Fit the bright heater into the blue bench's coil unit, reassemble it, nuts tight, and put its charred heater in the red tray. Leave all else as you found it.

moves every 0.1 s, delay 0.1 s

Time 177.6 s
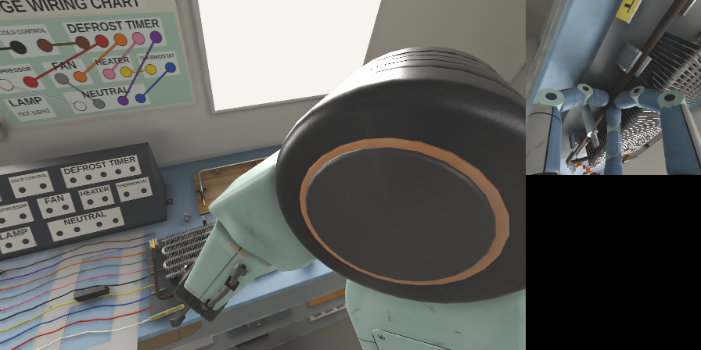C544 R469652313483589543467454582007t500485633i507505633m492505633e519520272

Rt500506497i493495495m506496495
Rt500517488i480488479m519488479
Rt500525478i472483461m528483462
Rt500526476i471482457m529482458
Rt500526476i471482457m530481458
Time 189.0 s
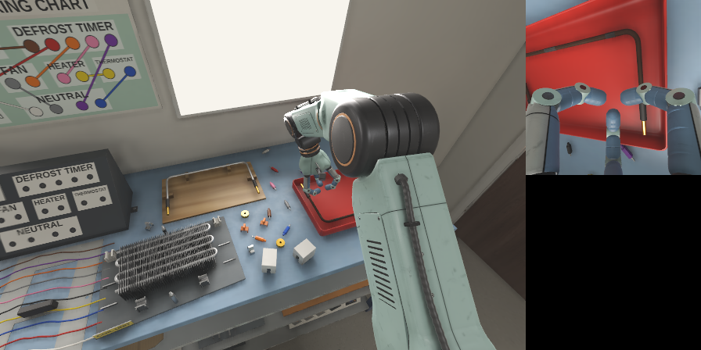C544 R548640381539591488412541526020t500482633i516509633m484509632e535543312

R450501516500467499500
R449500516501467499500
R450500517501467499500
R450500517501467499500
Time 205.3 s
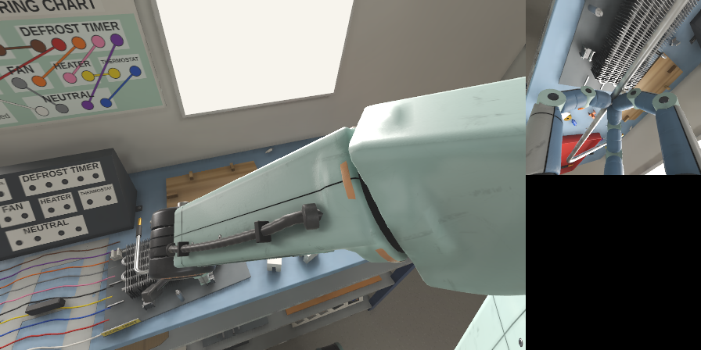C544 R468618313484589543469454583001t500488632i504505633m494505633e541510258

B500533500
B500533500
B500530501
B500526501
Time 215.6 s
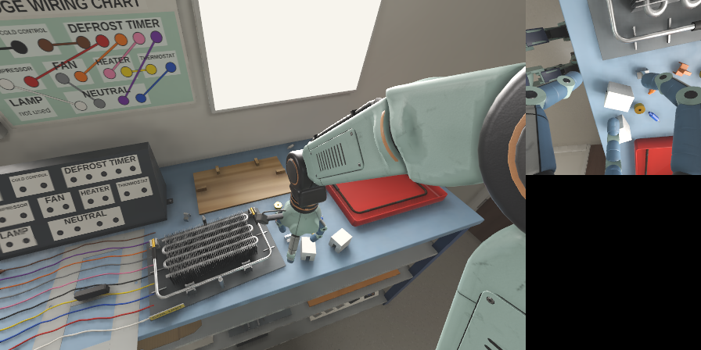C544 R530634330499600499541501591077t500452647i540523647m460523647e545512268

R524516508500514499500t500506499i493496499m507496499
R509520503500510499500t500501500i507504501m493504501
R501514500500506499500t500493502
hold
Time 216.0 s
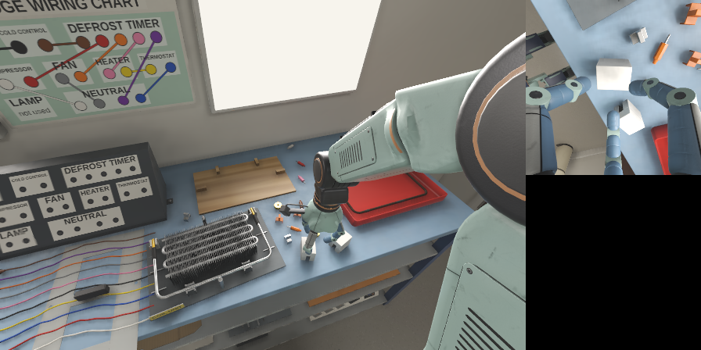C544 R538641332500600499558501581062t500458646i533519646m467519646e545514274

hold
hold
R498507501t500506500i495497501m505497501
R497513501t500512500i490494501m510494501
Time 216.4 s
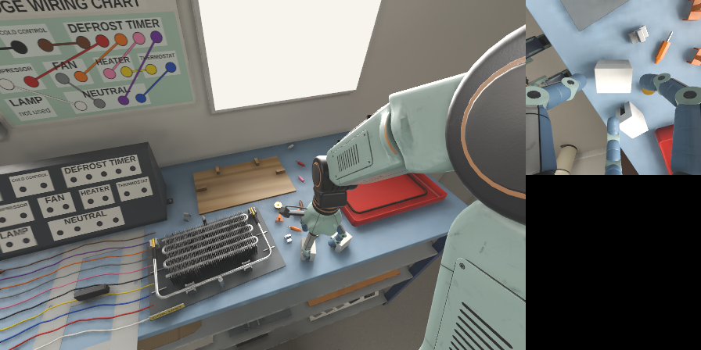C544 R538641332500600500559500581073t500455647i538522646m461522646e544515275

R497514500t500513500i490494500m510494500
R499512500t500513500i489494500m511494500
R500508500t500501500i499500500m511494500
R500505500i500498499m511494500
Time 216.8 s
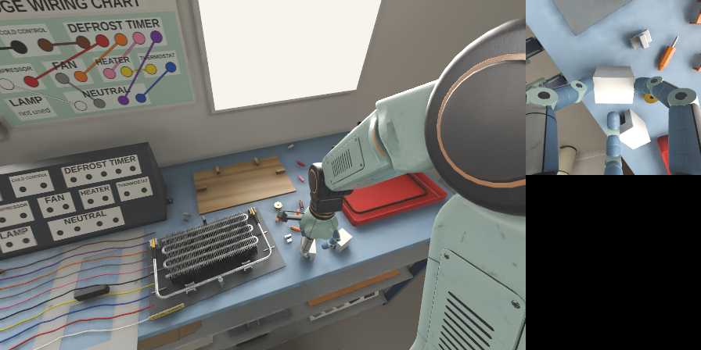C544 R537647332500600499559501581052t500466648i530520648m473515647e544516279

Rt500499499m511493500
Rt500509498i493494498m503498498
Rt500514496i487492496m506497495
Rt500517495i482489494m508495493
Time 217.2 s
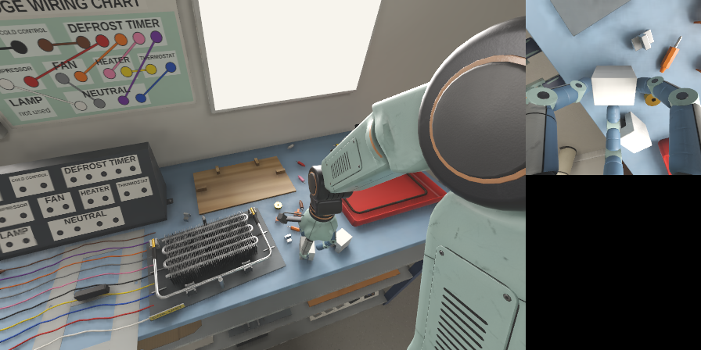C544 R537647332500600499559500581044t500466647i530520647m483509646e544516279

Ri484486494
Rt500513496i485484494m505497497
Ri486484495m505498498
hold
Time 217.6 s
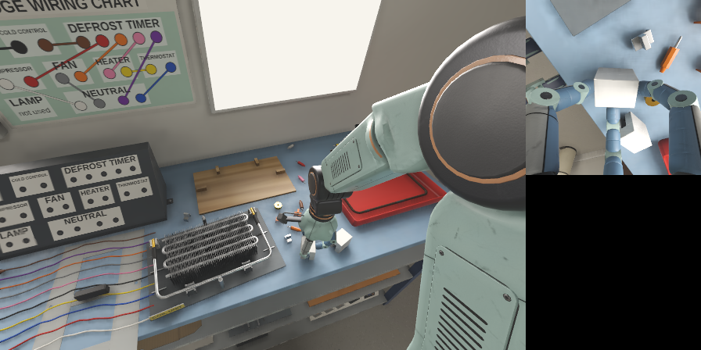C544 R537647332500600499559500581039t500468647i528522647m486508643e544516279

Ri487483494
hold
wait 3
Ri488482494m505499498
hold
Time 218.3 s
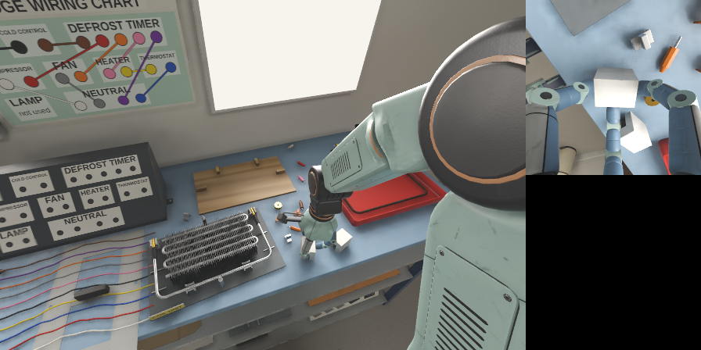C544 R537647332500600500559500581039t500468647i528522647m486508643e544516279

hold
hold
R500498500
R500493500
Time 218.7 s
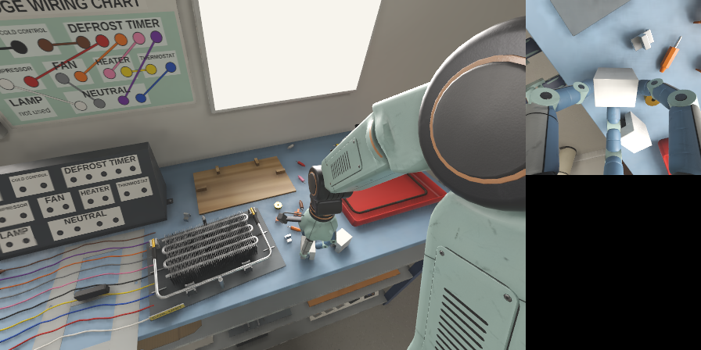C544 R537647332500600499559500581039t500468647i529521647m487508643e544516279

R500483500500497500500
R498474501500494500500
R490469503500489500500
R480470506500485500500i487481494m504499498
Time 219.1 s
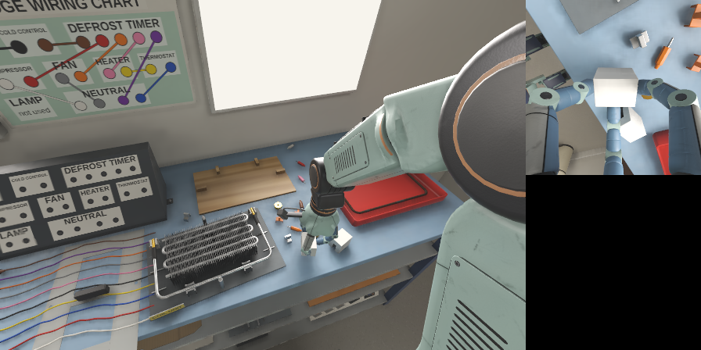C544 R537639333500600500554500584039t500468647i529521647m487508643e544513272

R468481510500484500500
R458493513500485500500
R455499514500485500500
R456501514500486501500
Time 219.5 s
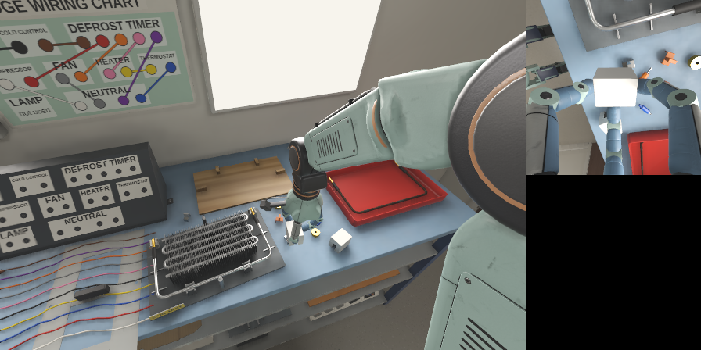C544 R522632338501600500533500595040t500468647i530520647m487508642e541515274

R464508511500486501500
R475514508500488501500
R487517504500492501500
R496515501
